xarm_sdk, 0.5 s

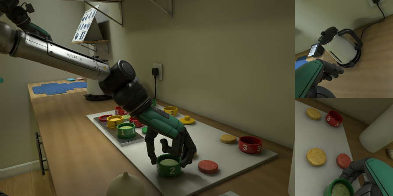R 272 -651 40, -1 0 -100, 42 -91 0, 49, tips 15 15 124, 24 79 125, 6 80 125, -9 40 63, -21 39 57. L 453 20 272, 0 0 -100, -100 0 0, 96, tips 15 12 123, 21 -106 124, 4 -106 125, -13 -107 122, -28 -104 102. Base. Camera -148 -856 305, 83 51 -24, 51 -86 -4
right.set_servo_cartesian([271.6, -650.6, 40.5, 180.0, 0.4, 24.9])
right.set_gripper_position(438)
right.move_thumb(15.5, 15.3, 124.1)
right.move_index(23.8, 79.4, 125.2)
right.move_middle(5.7, 80.1, 125.0)
right.move_ring(-9.4, 40.0, 62.9)
right.move_little(-20.8, 39.0, 57.0)
left.set_servo_cartesian([452.5, 20.4, 272.1, 179.9, 0.0, -90.0])
left.set_gripper_position(850)
left.move_thumb(15.1, 12.0, 123.1)
left.move_index(21.1, -105.7, 124.2)
left.move_middle(4.0, -106.2, 125.3)
left.move_ring(-12.5, -106.9, 121.6)
left.move_little(-28.1, -104.4, 102.2)
base.move(0.0, 0.0, 0.0)

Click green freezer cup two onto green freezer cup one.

right.set_servo_cartesian([300.7, -595.9, 99.7, 179.9, 0.4, 24.8])
right.set_gripper_position(305)
right.move_thumb(19.5, 60.0, 109.1)
right.move_index(21.7, 55.4, 120.2)
right.move_middle(5.8, 56.1, 118.0)
right.move_ring(-10.0, 40.5, 57.7)
right.move_little(-20.7, 39.7, 53.6)
left.set_servo_cartesian([452.5, 20.6, 272.1, 180.0, 0.0, -90.0])
base.move(0.0, 0.1, 0.0)
